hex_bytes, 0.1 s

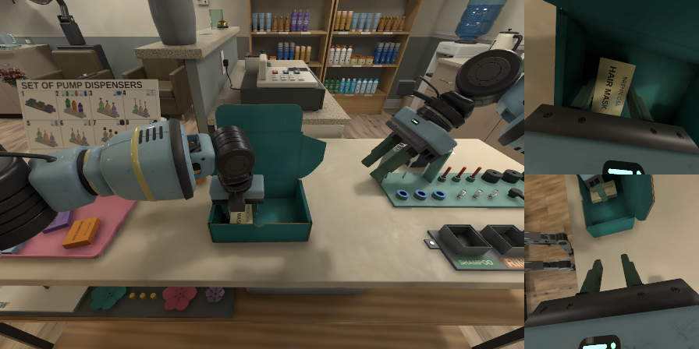R 234 255 347, -58 82 -1, -1 0 100, 34. L -52 398 345, 0 98 18, 100 -1 2, 54. Base. Camera 1225, 0 62 78, 100 0 0

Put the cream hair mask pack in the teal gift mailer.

800800800800800800B19801801815800800800630800800800
